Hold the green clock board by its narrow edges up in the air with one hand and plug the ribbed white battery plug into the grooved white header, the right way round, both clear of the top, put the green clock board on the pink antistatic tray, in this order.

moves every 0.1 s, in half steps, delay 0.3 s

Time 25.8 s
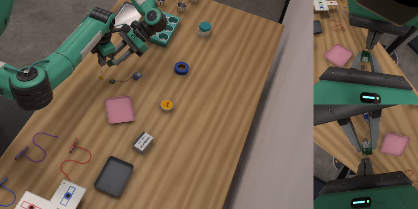C553 R479798511500600500555500416003e437733429 L489797514431556453443500582029e476758619

R501498502
R503498503
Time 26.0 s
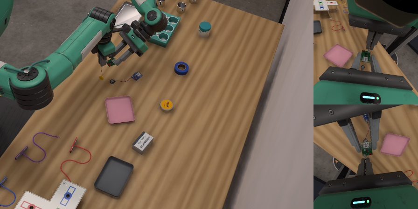C553 R479798511500600500555500416003e437733429 L489797514431556453443500583029e476758619

R504498505
R506498505
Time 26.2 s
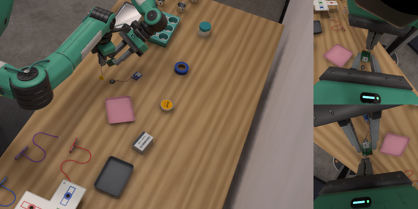C553 R480798512500600500555500416003e437733429 L489797514431556453444500583029e476758619

R506498505
R506498506
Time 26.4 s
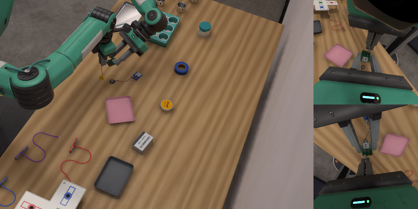C553 R480798512499600500555500416003e437733429 L489797514432556453443500582029e476758619

R506498506
R506498505
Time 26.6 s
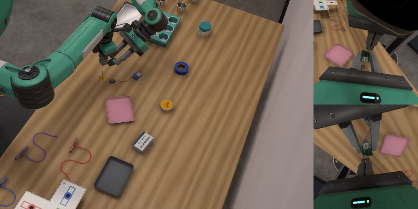C553 R480798512499600500555500416003e437733430 L489797514432556453443500582029e476758619

R503498503501500497500
hold
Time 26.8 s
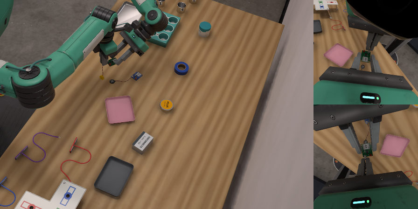C553 R481797513499600499555500416003e438733431 L489797514432556453444500583029e476758619

R498498501
R493498498
